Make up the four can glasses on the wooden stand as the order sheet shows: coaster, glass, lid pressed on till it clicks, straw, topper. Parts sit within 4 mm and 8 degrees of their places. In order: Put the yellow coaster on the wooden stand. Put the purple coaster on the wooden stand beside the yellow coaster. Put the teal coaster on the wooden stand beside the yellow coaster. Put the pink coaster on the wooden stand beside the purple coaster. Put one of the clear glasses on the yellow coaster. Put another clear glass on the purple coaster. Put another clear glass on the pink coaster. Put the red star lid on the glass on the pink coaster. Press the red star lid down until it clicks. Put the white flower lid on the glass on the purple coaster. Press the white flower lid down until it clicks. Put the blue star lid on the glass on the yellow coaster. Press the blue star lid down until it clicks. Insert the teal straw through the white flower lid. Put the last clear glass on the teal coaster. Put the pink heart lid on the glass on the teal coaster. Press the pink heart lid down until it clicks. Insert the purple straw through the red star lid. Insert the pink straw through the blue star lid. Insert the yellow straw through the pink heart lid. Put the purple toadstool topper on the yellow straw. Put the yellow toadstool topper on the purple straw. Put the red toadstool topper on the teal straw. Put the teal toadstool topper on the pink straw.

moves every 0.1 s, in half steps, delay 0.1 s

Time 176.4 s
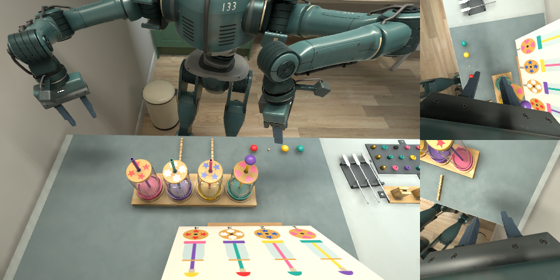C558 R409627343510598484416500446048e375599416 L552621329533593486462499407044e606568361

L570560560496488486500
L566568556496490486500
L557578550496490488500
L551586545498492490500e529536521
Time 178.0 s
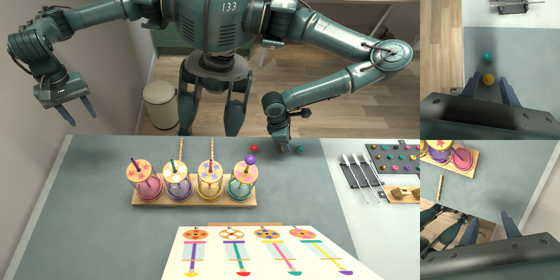C558 R409627343510598484416500446048e375599416 L574670348548587486474499404044e616590365

Re500500500 L500538500e494528494
L500530500e494522496
L500516500e496512498
L500506500e498506500
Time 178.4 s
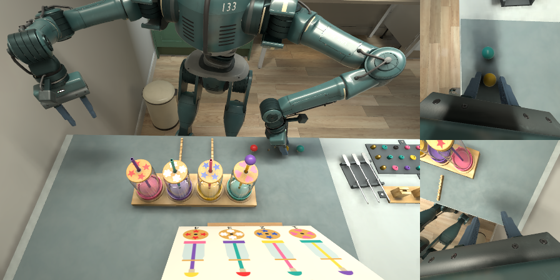C558 R409627342510598484416500446048e375599416 L574677348548587486474499404038e614594364

Le500504502
L500500500500500500478
hold
L500498500
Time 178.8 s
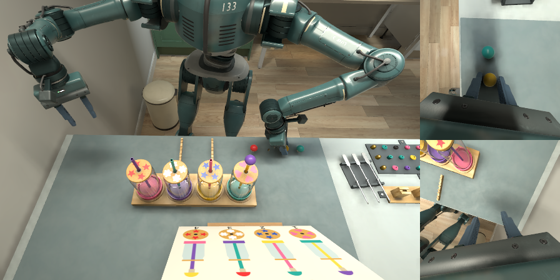C558 R409627343510598484416500446048e375599416 L574678348548587486474499404029e614595364

hold
hold
hold
L500476498
L496450498
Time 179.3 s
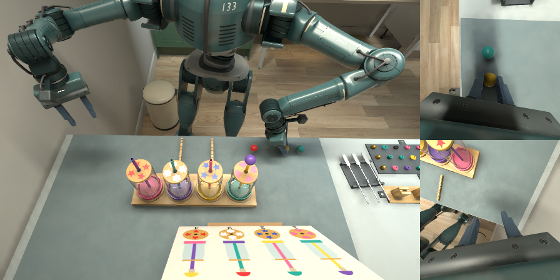C558 R409627343510598484416500446048e375599416 L574677348548587486474499404027e614595364

L484424494500506500500
L468412487500514498500
L441418478500522498500
L419434470500528498500e440462446
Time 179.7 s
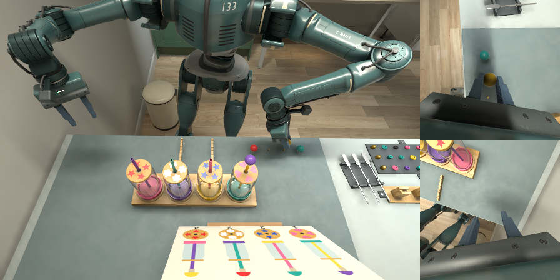C558 R409627343510598484416500446048e375599416 L569661346547587483467499406027e613588363

L407448465500534500500
L403456465500536500500
L399458465500538500500
L397458463500538500500
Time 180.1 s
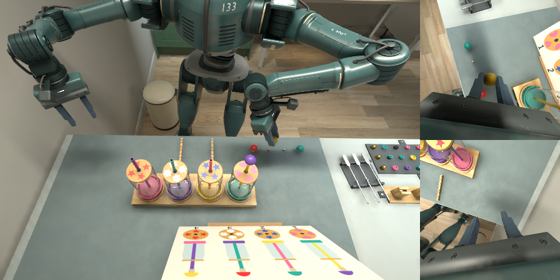C558 R409627342509598484416500446048e375599416 L552650340543586473448499415027e601582354

L399460463500538500500
L399460463498538502500
L399458465498536502500
L399458465500536500500e430470484
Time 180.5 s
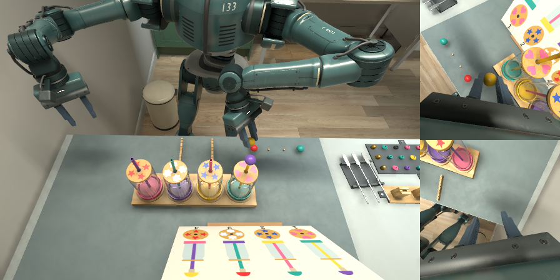C558 R409627342509598484416500446048e375599416 L527640332532586461424499435027e581576345

L399460465500538500500e432470490
L399458465498538500500
L397458467498538500500
L397458467500538500500
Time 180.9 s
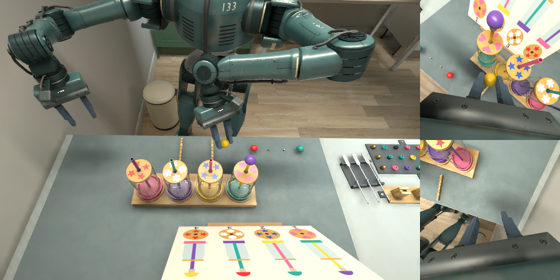C558 R409628343509598484416500446048e375599416 L505631325521586453409500458027e566570343

L397458465500538502500
L399458465498536502500
L399460467498536500500
L397458467498538500500
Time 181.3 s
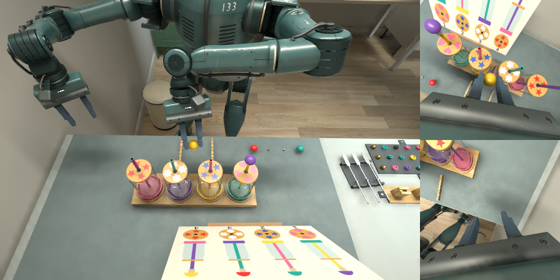C558 R409627342509598484416500446048e375599416 L483622318508586449401500484027e553568344

L397458467500538502500
L399460467500538502500
L399464467498536500500
L405472469498534500500
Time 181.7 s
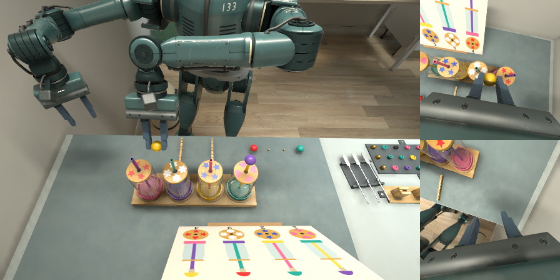C558 R409627343509598484416500446048e375599416 L461614311494586449401500512027e538568347

L437500480498524500500
L470526489498512502500
L492526494
hold
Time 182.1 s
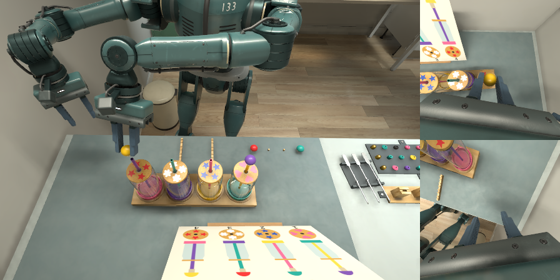C558 R409627343510598484416500446048e375599416 L450614308487586450403501526027e532570348

hold
hold
L504504500
L504508502
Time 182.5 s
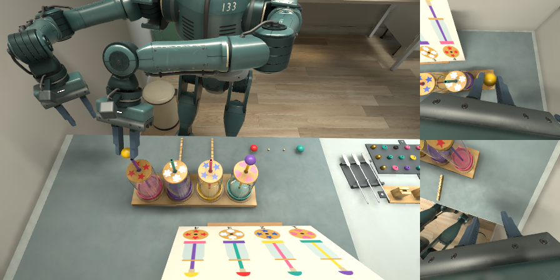C558 R409627343510598484416500446048e375599416 L450615308486585450404500526027e532571348

L504514502
L502518500
L500520498
L500520500
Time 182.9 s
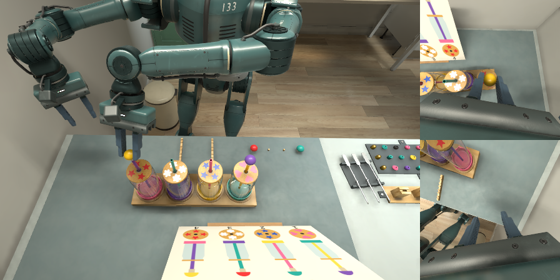C558 R409627343510598484416500446048e375599416 L450618308486585450403500526027e533572347

L500520500
L500518500
L500512500
hold
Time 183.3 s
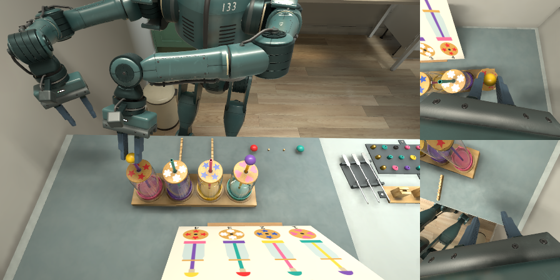C558 R409627343510598484416500446048e375599416 L450622308486585450404500526027e533574347

hold
L502502500502500500515
hold
hold
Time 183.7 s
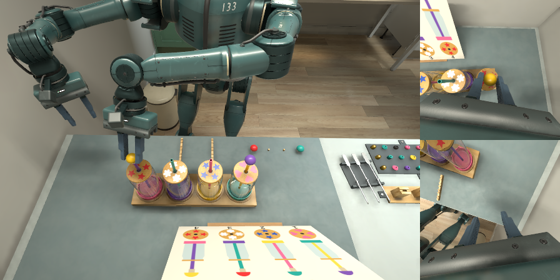C558 R409627343510598484416500446048e375599416 L450623308486586450404500526037e533574347

hold
hold
hold
hold
hold
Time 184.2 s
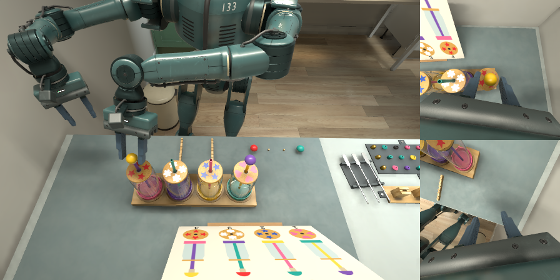C558 R409627343510598484416500446048e375599416 L450623308486586450404500526042e533574347

L500476500
L506452502500498500500
L530442513502492500500
L559454526506486500500
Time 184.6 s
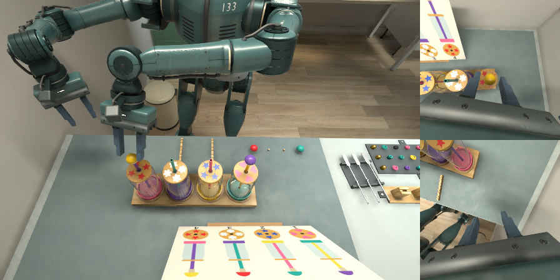C558 R409627343510598484416500446048e375599416 L452616308487586450403500525042e533571347

L579490534510482502500
L589530537512480502500
L591554539512478502500
L591560541510478500500
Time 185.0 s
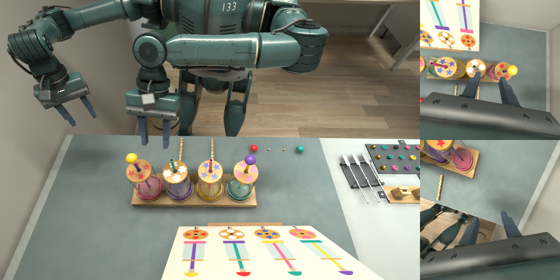C558 R409627342510598484416500446048e375599416 L471618316493589455401497510042e551569344

L589560541510478500500
L591560539512478502503
L591560539512478502500
L591560541512478500500
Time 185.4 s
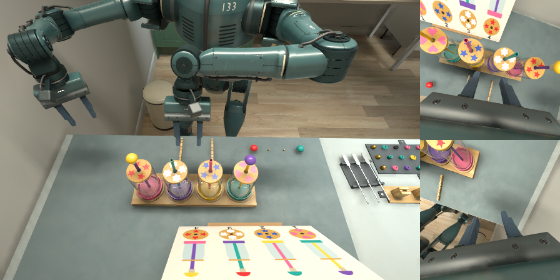C558 R409627342510598484416500446048e375599416 L490630325498592461400495494045e567574343

L589558541512478500500
L589558541512478502500
L587558540512478502500
L587558540512478500500e571524520
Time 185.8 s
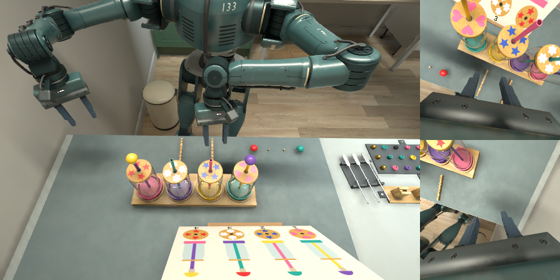C558 R409627343510598484416500446048e375599416 L509642333503595469403495478045e583580345

L587556542510478500500
L587554542510478502500
L587556540512478502500
L587558540512480500500
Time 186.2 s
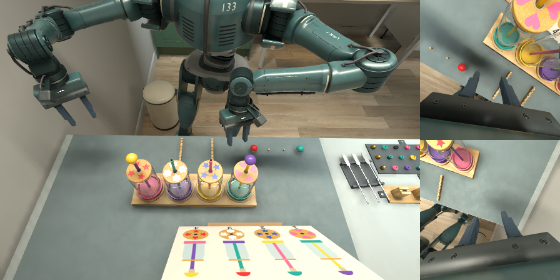C558 R409627343510598484416500446048e375599416 L525653340506597476407496464045e595584349

L583560538510480500500
L573560534508482502500
L547556523506488500500
L520546509
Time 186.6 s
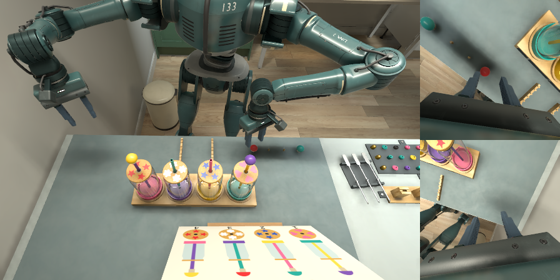C558 R409627343510598484416500446048e375599416 L543667348508598484413499451045e611593361

L504528502
hold
hold
hold
L500518498
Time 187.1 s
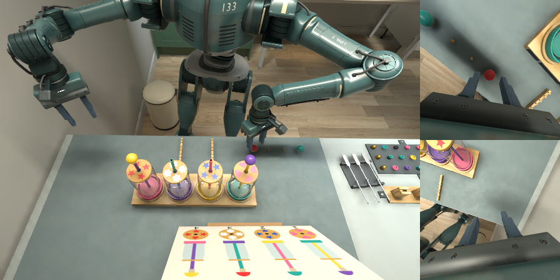C558 R409627343510598484416500446048e375599416 L543670348508598484413499450045e611594361

L500534500500500500494e494510494
L500538502e492508492
L500530500
L500518500
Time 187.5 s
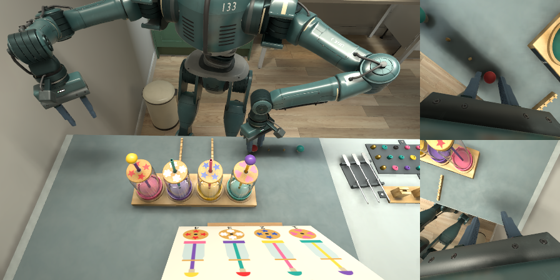C558 R409627342510598484416500446048e375599416 L543677348508598484413500450039e609596359

hold
hold
L500498500500500500478
hold
hold
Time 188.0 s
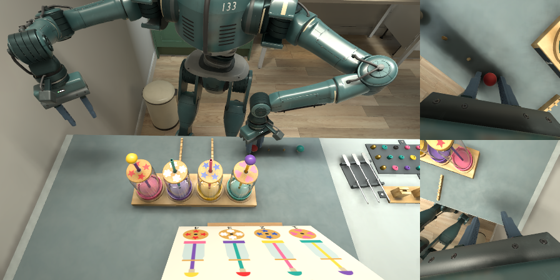C558 R409627343510598484416500446048e375599416 L543678348508598484413499450039e609597359

hold
hold
hold
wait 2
L500478500
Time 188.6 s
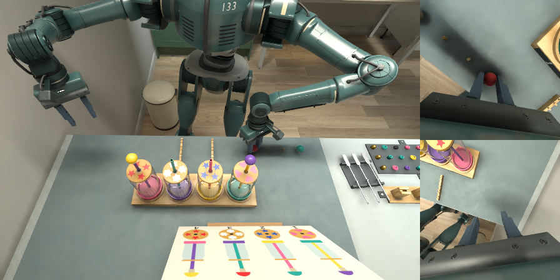C558 R409627343510598484416500446048e375599416 L543678348508598484413499450027e609597359

L496454496
L480434487
L463424477
L445426466
